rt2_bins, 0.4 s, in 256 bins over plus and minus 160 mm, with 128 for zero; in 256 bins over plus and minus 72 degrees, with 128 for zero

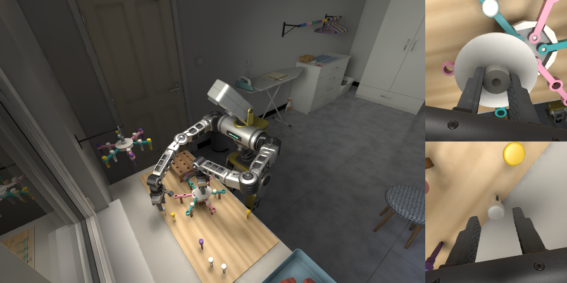R 607 -104 114, 0 0 -100, 73 68 0, 42. L 393 18 174, 0 0 -100, -54 -84 0, 30. Base. Camera 855 687 1113, -52 -62 -59, -74 67 -6

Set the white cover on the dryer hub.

0 128 128 128 128 128 128 158 120 90 113 128 128 122 204 128 128 128
